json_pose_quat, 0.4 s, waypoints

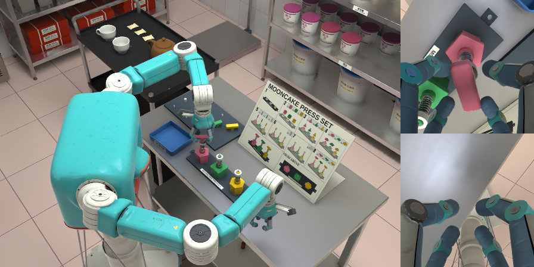R 547 -205 103, -1 0 -100, -93 -36 1, 27, tips 0 -20 123, 20 0 123, 0 20 123, -20 0 123. L 363 171 142, 0 0 -100, -54 84 0, 43, tips 0 28 123, 28 0 123, 0 -28 123, -28 0 123. Base. Camera 319 -1009 1339, 2 71 -71, 100 -4 -1
{"right": {"position": [0.547, -0.205, 0.103], "rotation": [0.002, 0.825, -0.565, -0.006], "gripper": 0.027, "thumb": [0.000, -0.020, 0.123], "index": [0.020, 0.000, 0.123], "middle": [0.000, 0.020, 0.123], "ring": [-0.020, 0.000, 0.123]}, "left": {"position": [0.363, 0.171, 0.142], "rotation": [0.000, 0.284, -0.959, -0.001], "gripper": 0.043, "thumb": [0.000, 0.028, 0.123], "index": [0.028, 0.000, 0.123], "middle": [0.000, -0.028, 0.123], "ring": [-0.028, 0.000, 0.123]}, "base": [0.000, 0.000, 0.000]}

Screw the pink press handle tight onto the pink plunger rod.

{"left": {"position": [0.363, 0.170, 0.162], "rotation": [0.001, 0.378, -0.926, -0.005], "index": [0.027, 0.000, 0.123], "ring": [-0.027, 0.000, 0.123]}}
